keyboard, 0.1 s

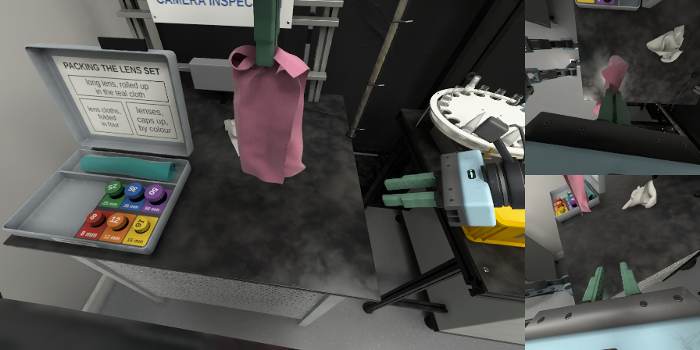R 234 320 229, -71 62 34, 43 0 90, 28. L 5 108 287, 0 100 0, 31 0 95, 3. Base. Head 8 50. Camera 462, 0 77 64, 100 0 0

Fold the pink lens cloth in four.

L> x3
